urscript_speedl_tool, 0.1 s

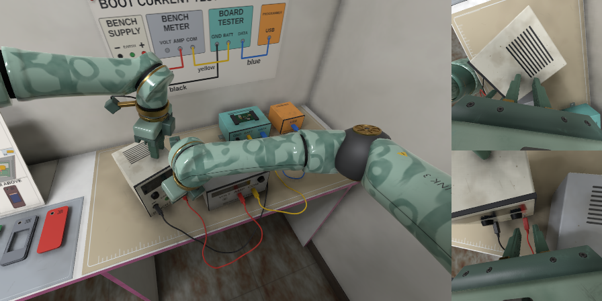R -113 477 310, -26 92 30, 74 -1 67, 25. L -183 392 384, -17 98 3, 18 0 98, 25. Base. Head -5 46. Camera 1378, 0 72 70, 100 0 0

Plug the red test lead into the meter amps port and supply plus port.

speedl(in_tool([-0.008, -0.003, 0.092, 0.00, 0.00, 0.00]), a=5) # right
rq_move(198) # right
speedl(in_tool([0.000, 0.000, 0.000, 0.00, 0.00, 0.00]), a=5) # left
rq_move(197) # left
set_base([0.000, 0.000, 0.00])
set_head([0.00, 0.00])
